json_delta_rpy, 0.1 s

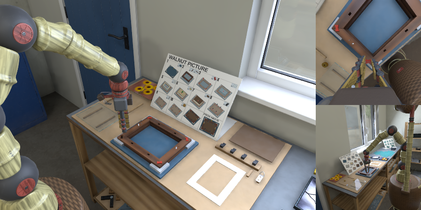R 497 54 871, 1 1 -100, -70 -72 -2, 19. Camera -37 -628 1597, 61 54 -58, 66 -75 -2

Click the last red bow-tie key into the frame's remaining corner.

{"arm": {"position": {"x": -2.3, "y": -3.1, "z": -0.8}, "rotation": {"roll": 0.1, "pitch": 0.4, "yaw": -0.8}, "grip": 0.07}}
